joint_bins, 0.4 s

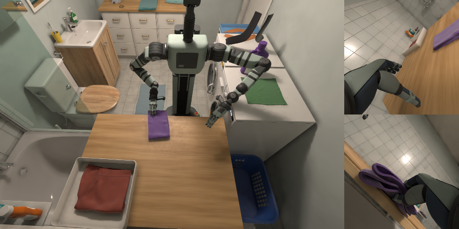R joints 149 134 -41 123 -55 -6 -159, 366 -226 842, 81 4 -58, 58 2 81, 7, tips 14 29 106, 17 48 106, 3 48 107, -11 42 104. L joints 94 69 70 120 11 8 -94, 506 160 960, 32 -30 -90, -65 63 -43, 81, tips 12 10 103, 18 -89 104, 3 -89 106, -10 -90 102. Torso joints 741. Base. Camera 1072 -71 1821, -58 -2 -81, -3 100 0

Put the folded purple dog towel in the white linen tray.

128 112 134 152 134 161 123 0 128 128 128 128 128 128 128 128 128 128 128 128 128 128 128 128 128 128 128 255 128 128 128 128 128 128 128 128 128 128 128 128 128 128 128 128
